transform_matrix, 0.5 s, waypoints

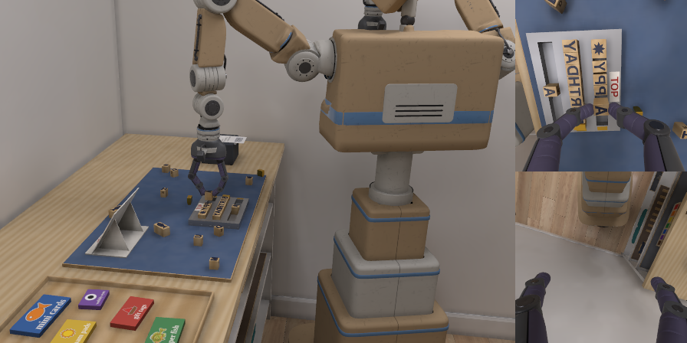R 346 -12 351, 0 0 -100, 0 100 0, 126, tips 0 -74 146, 0 74 147. L -53 536 67, 0 0 -100, 26 97 0, 15, tips 0 16 146, 0 -15 147. Base. Camera -1419 588 629, 93 -12 -35, -12 -99 2
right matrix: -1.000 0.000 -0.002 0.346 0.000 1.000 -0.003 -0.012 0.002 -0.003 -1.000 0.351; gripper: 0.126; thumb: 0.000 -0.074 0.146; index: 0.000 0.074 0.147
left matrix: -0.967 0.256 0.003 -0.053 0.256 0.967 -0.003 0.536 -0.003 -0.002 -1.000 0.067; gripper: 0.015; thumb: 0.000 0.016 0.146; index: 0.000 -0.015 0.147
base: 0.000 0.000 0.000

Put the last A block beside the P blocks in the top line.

right matrix: -1.000 -0.001 -0.001 0.346 -0.001 1.000 -0.003 -0.012 0.001 -0.003 -1.000 0.351
left matrix: -0.962 0.271 0.002 -0.052 0.271 0.962 -0.004 0.536 -0.003 -0.003 -1.000 0.056; gripper: 0.000; thumb: 0.000 0.007 0.143; index: 0.000 -0.002 0.141
